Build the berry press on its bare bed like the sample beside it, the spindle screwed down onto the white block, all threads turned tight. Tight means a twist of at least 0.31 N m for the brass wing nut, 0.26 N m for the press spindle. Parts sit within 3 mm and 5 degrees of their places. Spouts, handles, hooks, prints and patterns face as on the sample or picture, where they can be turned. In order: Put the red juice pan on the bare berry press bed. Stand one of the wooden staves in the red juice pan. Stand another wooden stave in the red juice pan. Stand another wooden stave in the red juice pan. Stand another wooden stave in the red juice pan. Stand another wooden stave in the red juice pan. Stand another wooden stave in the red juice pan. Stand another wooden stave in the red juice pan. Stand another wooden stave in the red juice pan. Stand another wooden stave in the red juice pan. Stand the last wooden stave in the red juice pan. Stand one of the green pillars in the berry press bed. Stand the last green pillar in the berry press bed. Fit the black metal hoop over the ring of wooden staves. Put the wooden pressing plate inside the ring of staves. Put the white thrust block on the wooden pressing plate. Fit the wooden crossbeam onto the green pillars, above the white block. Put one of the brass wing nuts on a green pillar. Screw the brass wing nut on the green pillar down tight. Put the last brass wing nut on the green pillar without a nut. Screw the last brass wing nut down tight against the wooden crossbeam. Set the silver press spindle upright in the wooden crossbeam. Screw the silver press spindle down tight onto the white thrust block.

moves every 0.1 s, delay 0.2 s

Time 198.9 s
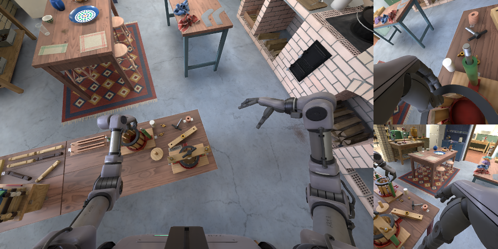C569 R575632309458587474448500586096t515488623i526605624m505606625r484606622l460602603e620623227 L410705321492597479461478411011t514467624i521441625m505441626r488457556l472460551e422645233 E500569

L500500500
hold
L499500500500499501500
L499501500501497502500
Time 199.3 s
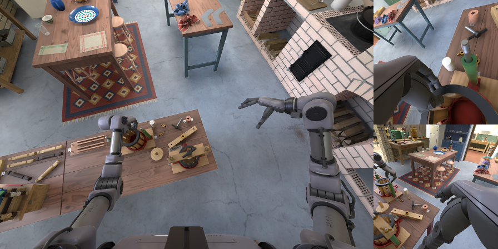C569 R575632309458587474448500586096t515488623i526605624m505606625r484606622l460602603e620623227 L410705321492598479461478411011t514467624i521441625m505441626r488457556l472460551e422645233 E500569

L499502500502496503500
L499503500501497503500t502487496m500506497
L500504500
L500505501
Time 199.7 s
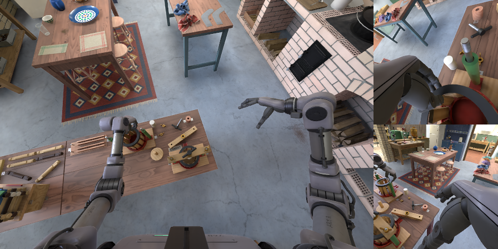C569 R575632309458587474448500586096t515488623i526605624m505606625r484606622l460602603e620623227 L409707321490598481466478409011t514467624i521441625m505441626r488457556l472460551e424646231 E500569

L500506500
L500508500
L500508500
L500505500
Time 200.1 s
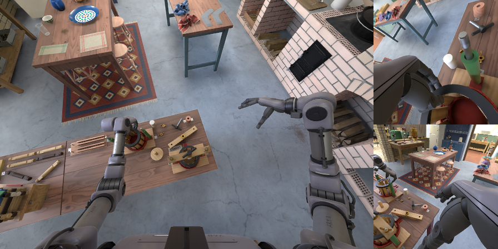C569 R575632309458587474448500586096t515488623i526605624m505606625r484606622l460602603e620623227 L409710321489598481466478409011t515467624i521441625m505441625r488457556l472460551e424646232 E500569

hold
L500500500
hold
Lt502490497i500504499m500504499
Lt500497499i500501500m500501500
L500499500t500501500i500499500m500499500
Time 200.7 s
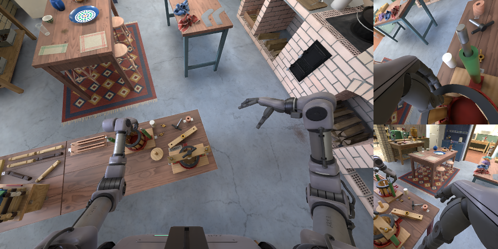C569 R575632309458587474448500586096t515488623i526605624m505606625r484606622l460602603e620623227 L409711321489598481466478409011t515468624i521441625m505441625r488457556l472460551e425646232 E500569

hold
Li500499500m500499500
Lt500501500i500499500m500499500
L500498500t500503500i500497500m500497500
